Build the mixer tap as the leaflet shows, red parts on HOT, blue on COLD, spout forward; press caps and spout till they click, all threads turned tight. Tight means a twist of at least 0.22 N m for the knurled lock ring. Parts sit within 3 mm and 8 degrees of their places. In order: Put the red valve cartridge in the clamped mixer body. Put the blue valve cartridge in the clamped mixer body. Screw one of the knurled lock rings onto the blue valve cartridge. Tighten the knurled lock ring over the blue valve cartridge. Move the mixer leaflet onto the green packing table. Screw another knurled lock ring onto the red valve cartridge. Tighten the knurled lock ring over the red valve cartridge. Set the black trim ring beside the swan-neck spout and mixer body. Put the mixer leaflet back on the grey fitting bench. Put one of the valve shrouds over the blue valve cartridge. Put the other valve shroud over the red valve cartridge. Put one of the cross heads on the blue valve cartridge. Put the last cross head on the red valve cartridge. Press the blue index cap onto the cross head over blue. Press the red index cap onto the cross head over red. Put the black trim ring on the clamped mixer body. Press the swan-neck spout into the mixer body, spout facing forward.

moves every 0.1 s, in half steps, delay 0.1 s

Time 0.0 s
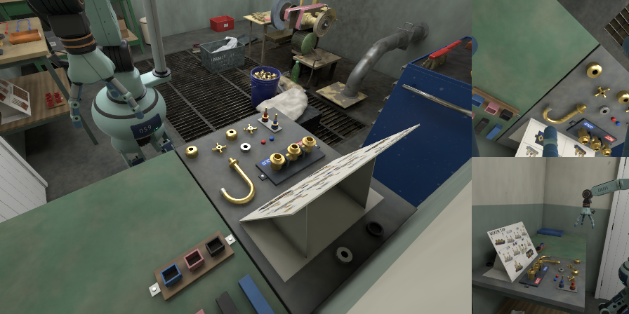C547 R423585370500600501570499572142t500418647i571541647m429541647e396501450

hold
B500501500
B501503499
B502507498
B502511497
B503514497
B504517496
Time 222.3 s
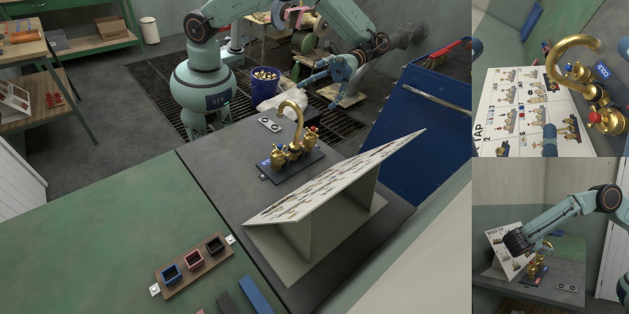C547 R565590412421524444515597521138t500423647i566538647m433538647e543533474

hold
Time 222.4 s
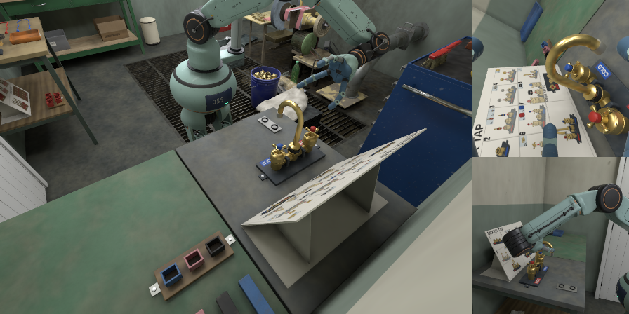C547 R565590412421524444515597521138t500423647i566538647m433538647e543533474

done
